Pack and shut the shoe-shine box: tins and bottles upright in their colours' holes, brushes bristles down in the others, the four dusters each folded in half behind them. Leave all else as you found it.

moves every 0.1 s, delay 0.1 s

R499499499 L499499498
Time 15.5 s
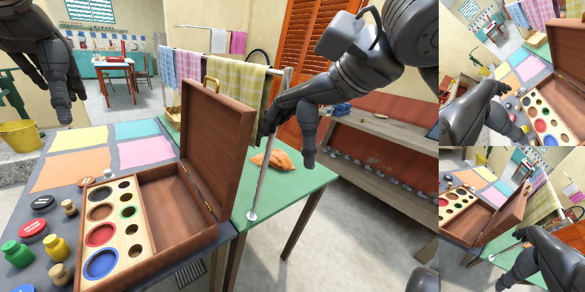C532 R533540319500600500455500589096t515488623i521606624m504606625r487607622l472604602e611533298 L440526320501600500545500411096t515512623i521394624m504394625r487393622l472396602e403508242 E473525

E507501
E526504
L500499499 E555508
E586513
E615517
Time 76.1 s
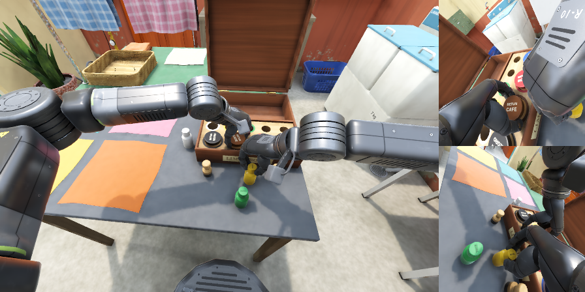C550 R522603316500600500430500572017t515528624i524561625m506562625r490540560l479540554e615550277 L512602342500600500426500433054t515486625i524417626m506417625r490460565l479461558e417551309 E505542

Lt500504500i500499500m500499500
R500497499 L499498499t500501500m500499500
R500494499r499501498l500501498 L499496499t500501500
R499490499 L499493499
R499487499 L500490499
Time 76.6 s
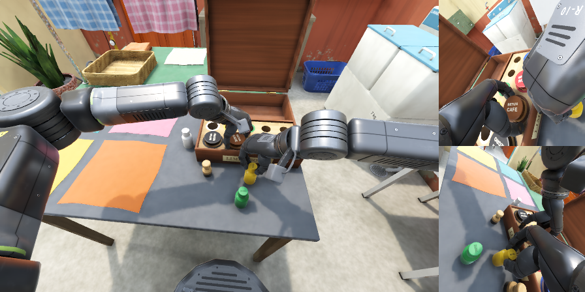C550 R522602315500600500430500572017t515528624i524561625m506562625r490542557l478541552e615550277 L512601342500600500426500433062t515492624i524415626m506415625r490460566l479461559e417551309 E505542

R499484499e499488500 L500487499t500499500
R499480499500501500500t501514496i499494498r500501499l500501500 L500485499i500501500m500502500
R499476499 L497483500t500493500i500507500m500507500
R499473499500501500500 L494481500t500494500m500507500e497488498
R500470499m500493497 L488483502500498500500t500495500i500502500m500502500
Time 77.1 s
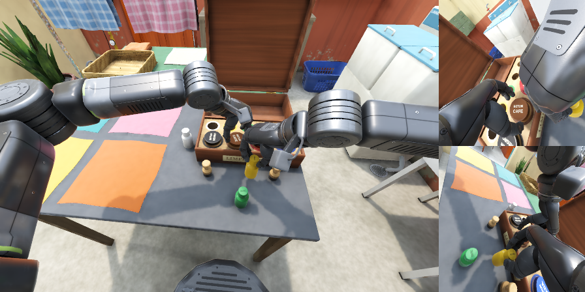C550 R522592315500600500431500572017t515529624i524561625m506562625r490543556l478542551e615544277 L512593342500600500426500433054t515488625i524419626m506419625r490460566l479461559e417548309 E505542

R499468500500501500500 L481487503500497500500t500501500i500501500m500501500
R497470507500502499500 L475492505500496500500t500496500i500505500m500505500
R494474515500502499500 L472496506500496500500
R492484523500503500500 L471499506500496500500t500495500
R491492528500503500500 L471500506500496500500t500497499i500502499m500502499
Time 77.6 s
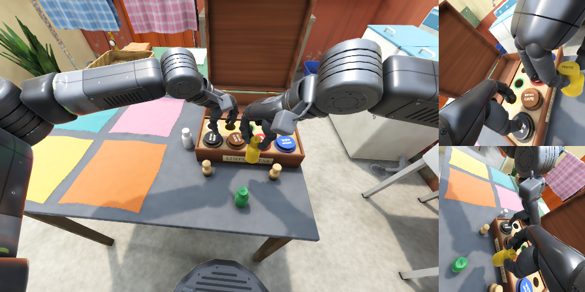C550 R520577320500600500433500574017t515529624i524561625m506562625r490543556l478542551e612537278 L500589345500600500430500428043t515483625i524425626m506425625r490460566l479461559e409545305 E505542

R490498530500503500500e483497514 L471499506500496500500t500499500m500500499e480499489
R490499530500503500500 L472499506500496500500t500499500m500499500
R491499530501503500500 L472499506500496500500i500499500
R491499529501503500500 L472499505500496500500i500499501m500500501
R491499530501503500500 L472499505500496501500
